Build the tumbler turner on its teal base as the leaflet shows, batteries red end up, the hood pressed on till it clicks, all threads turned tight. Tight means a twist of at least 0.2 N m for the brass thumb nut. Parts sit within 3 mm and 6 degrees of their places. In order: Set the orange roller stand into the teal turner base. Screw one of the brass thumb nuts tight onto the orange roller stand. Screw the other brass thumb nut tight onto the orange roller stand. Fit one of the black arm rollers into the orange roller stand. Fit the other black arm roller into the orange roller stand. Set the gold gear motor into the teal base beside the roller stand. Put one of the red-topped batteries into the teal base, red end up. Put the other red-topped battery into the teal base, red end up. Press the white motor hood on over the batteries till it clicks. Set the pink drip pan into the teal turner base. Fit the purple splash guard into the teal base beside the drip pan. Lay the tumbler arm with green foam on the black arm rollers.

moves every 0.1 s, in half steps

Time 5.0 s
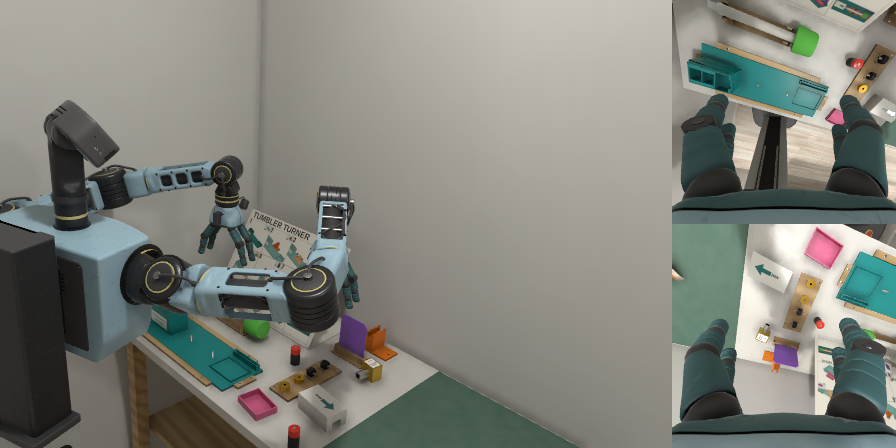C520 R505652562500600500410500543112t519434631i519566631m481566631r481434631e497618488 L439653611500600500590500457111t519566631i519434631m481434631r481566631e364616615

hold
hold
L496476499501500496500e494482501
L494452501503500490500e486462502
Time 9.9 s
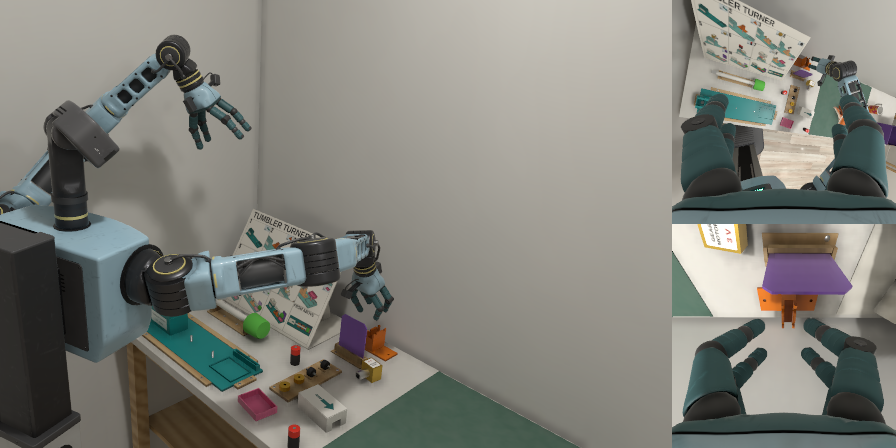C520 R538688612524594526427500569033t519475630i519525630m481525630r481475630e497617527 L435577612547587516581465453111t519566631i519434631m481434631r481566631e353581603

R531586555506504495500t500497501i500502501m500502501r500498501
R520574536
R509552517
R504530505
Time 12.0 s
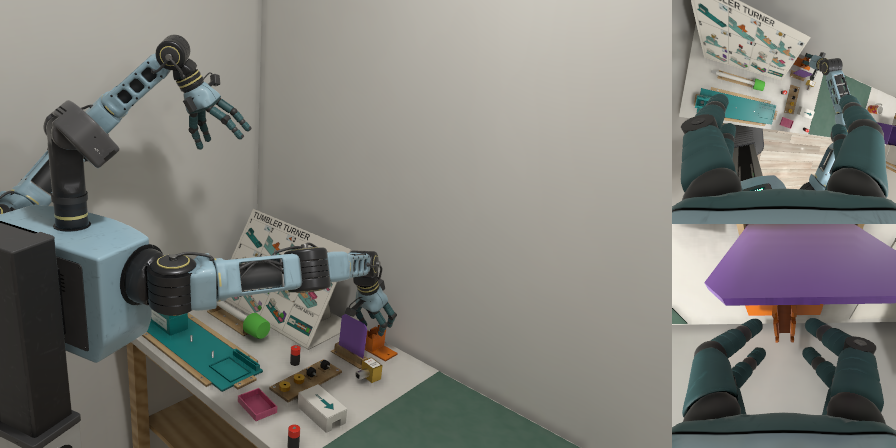C520 R541702618526593527428500569043t519470631i519530631m481530631r481470631e492628539 L435577612547587516581464453111t519566631i519434631m481434631r481566631e353581603

R497548500
R496538499
R497522498
R497510498
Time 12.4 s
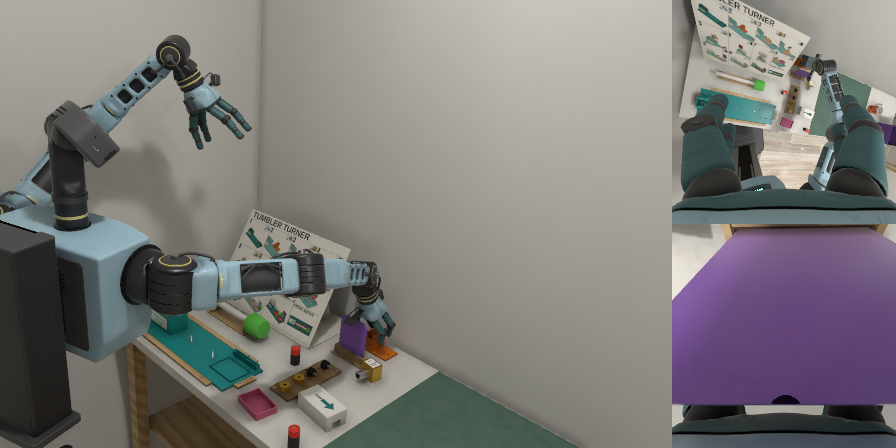C520 R542710619526593527428500569043t519470631i519530631m481530631r481470631e491632541 L436577612547587516581464454111t519566631i519434631m481434631r481566631e353581603

hold
hold
Rt500506500i500494500m500494500r500506500
Rt500512500i500487500m500487500r500513500
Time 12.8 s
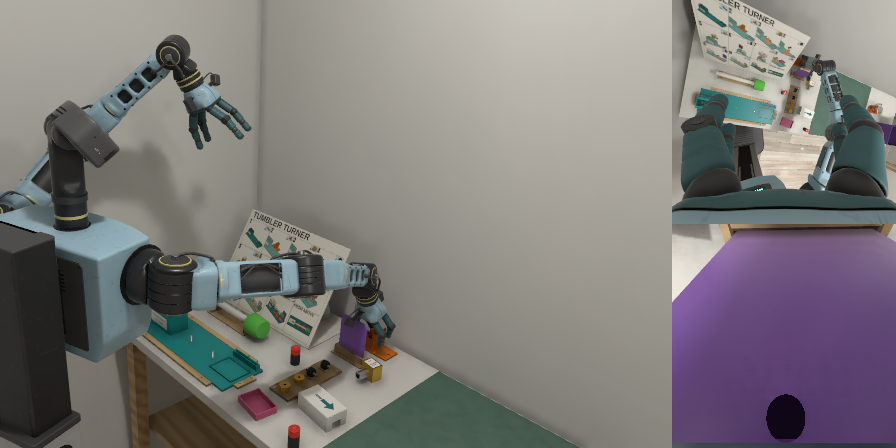C520 R542711619526593527428501569042t519471631i519529631m481529631r481471631e491633542 L435577612547587516581464453111t519566631i519434631m481434631r481566631e353581603

Rt500512500
Rt500506500i500494500m500494500r500506500
Rt500508497i500488496m500488496r500512496
Rt500517493i500475489m500475489r500525489
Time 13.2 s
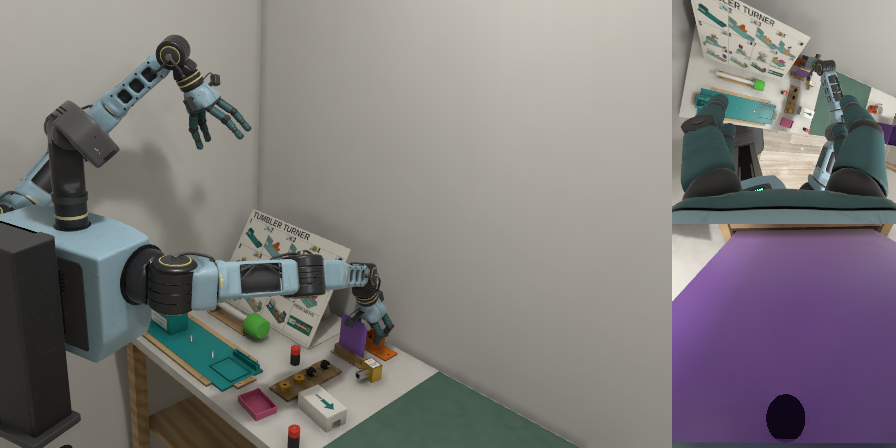C520 R542711619526593527428501569023t519481631i519520632m481520632r481481631e491633542 L435577612547587516581464453111t519566631i519434631m481434631r481566631e353581603

Rt500525487i500463478m500463478r500536478
Ri500463477m500463477r500536478
Rm500463478
Ri500463478r500535479
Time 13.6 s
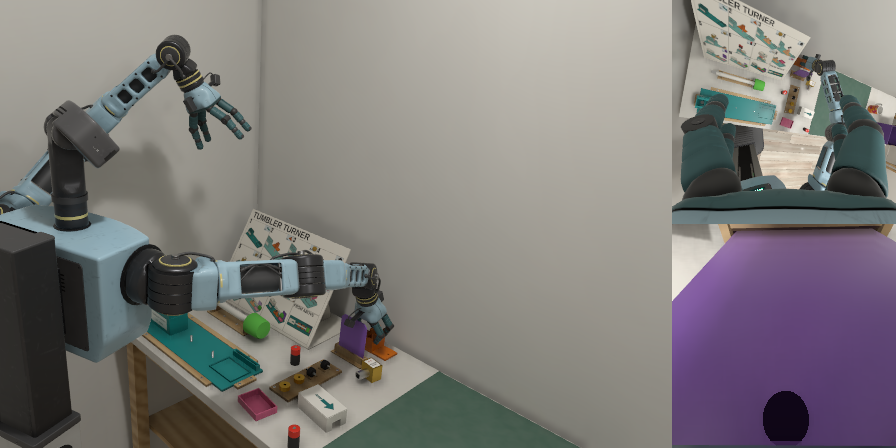C520 R542711619526593527428501569019t519483630i519518631m481518631r481483630e491633542 L435577612547587516581464453111t519566631i519434631m481434631r481566631e353581603

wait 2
R496472499
R494442498
R491406495e517446475
R486382489e518432464
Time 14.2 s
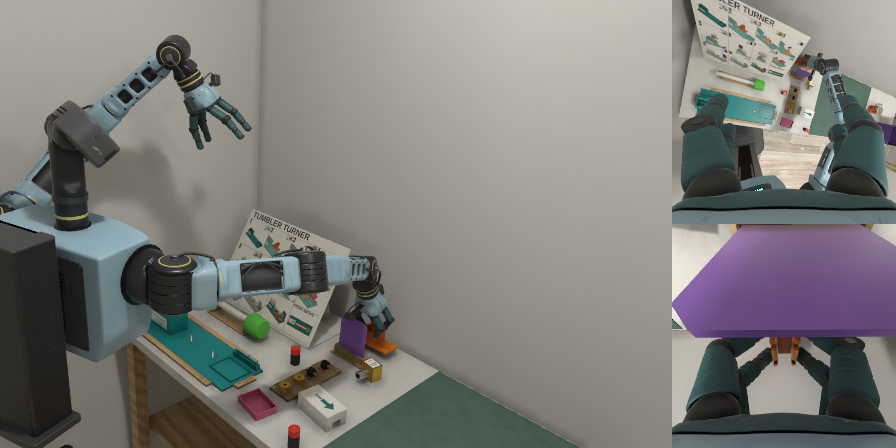C520 R541704619526593527428501569019t519483630i519518631m481518631r481483630e492629539 L436577612547587516581464453111t519566631i519434631m481434631r481566631e353581603

R475368480e521426453
R459366471e521430438
R440378456e520434425
R420398443
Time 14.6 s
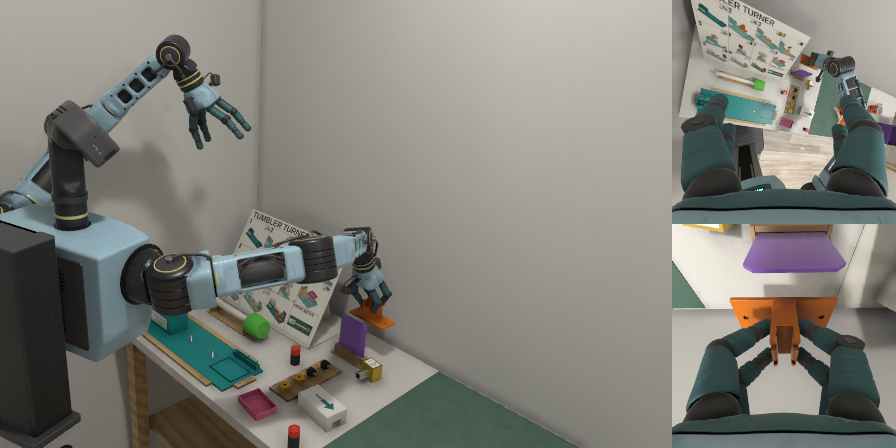C520 R536683615527593527428501569019t519483630i519518631m481518631r481483630e496616529 L435577612547587516581464453111t519566631i519434631m481434631r481566631e353581603

R402428431
R390458423
R383488419
R377510420
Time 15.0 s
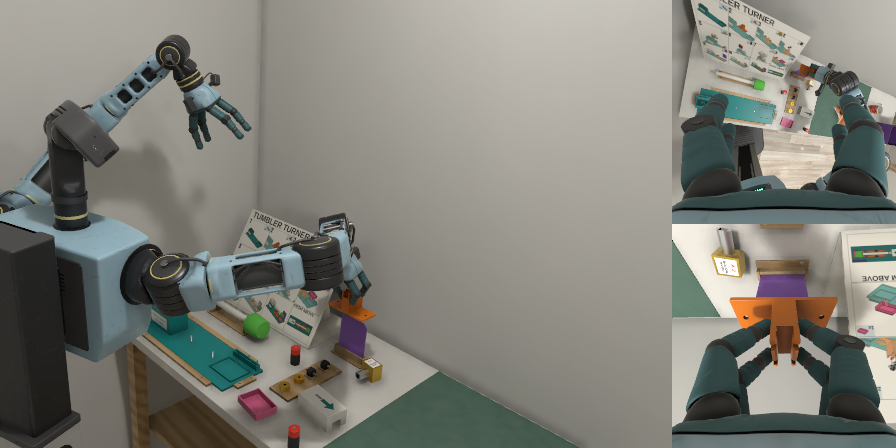C520 R520674604527592527428501569019t519483630i519518631m481518631r481483630e499613513 L435577612547587516581464453111t519566631i519434631m481434631r481566631e353581603

R373526429
R368534438
R364536453
R360536465
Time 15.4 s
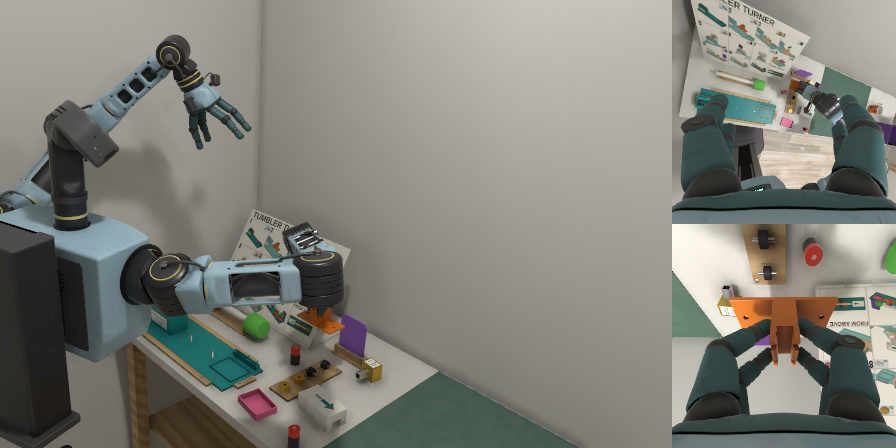C520 R499679593527592527428501569019t519483630i519518631m481518631r481483630e499616504 L435577612547587516581465453111t519566631i519434631m481434631r481566631e353581603

R358536478
R356536487
R356536497
R355536504
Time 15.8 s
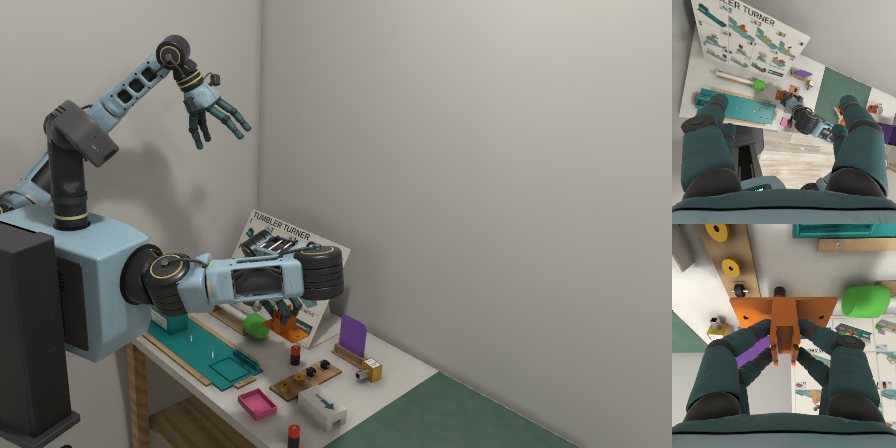C520 R477685591527592527428501570019t519483630i519518631m481518631r481483630e499615512 L435577612547587516581465453111t519566631i519434631m481434631r481566631e353581603

R356536512500498503500e474486622
R355536517
R356536522
R357534528
